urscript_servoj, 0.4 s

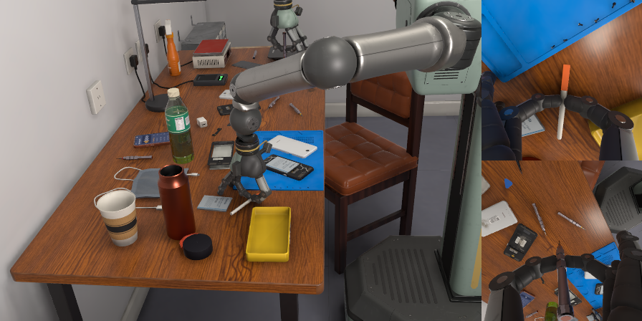R joints 137 50 -128 117 -78 25 0, 466 -294 213, -1 0 -100, -86 51 0, 5, tips 0 -13 129, 23 81 144, 0 10 131, -23 81 144. L joints 102 43 -122 97 -65 4 108, 539 280 7, 1 0 -100, -82 57 -1, 2, tips 0 12 129, 23 -91 138, 0 -7 131, -23 -89 139. Torso joints 631. Base. Camera 374 1397 770, 14 -86 -49, -99 -12 -8
servoj([2.3856, 0.8752, -2.2298, 2.0386, -1.3599, 0.4416, 0.0019]) # right
rq_move(245) # right
set_thumb([0.000, -0.013, 0.129]) # right
set_index([0.023, 0.081, 0.144]) # right
set_middle([0.000, 0.010, 0.131]) # right
set_ring([-0.023, 0.081, 0.144]) # right
servoj([1.7722, 0.7550, -2.1278, 1.7015, -1.1273, 0.0781, 1.8919]) # left
rq_move(252) # left
set_thumb([0.000, 0.012, 0.129]) # left
set_index([0.023, -0.091, 0.138]) # left
set_middle([0.000, -0.007, 0.131]) # left
set_ring([-0.023, -0.089, 0.139]) # left
set_torso([0.631])
set_base([0.000, 0.000, 0.0000])

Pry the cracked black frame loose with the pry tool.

servoj([2.3832, 0.8758, -2.2305, 2.0404, -1.3576, 0.4384, 0.0037]) # right
rq_move(255) # right
set_thumb([0.000, 0.008, 0.112]) # right
set_index([0.023, 0.082, 0.144]) # right
set_middle([0.000, -0.023, 0.098]) # right
set_ring([-0.023, 0.082, 0.144]) # right
servoj([1.8003, 0.7501, -2.1317, 1.7098, -1.1452, 0.0998, 1.8995]) # left
rq_move(255) # left
set_thumb([0.000, 0.004, 0.124]) # left
set_index([0.023, -0.083, 0.143]) # left
set_middle([0.000, 0.005, 0.123]) # left
set_ring([-0.023, -0.078, 0.144]) # left
set_torso([0.633])
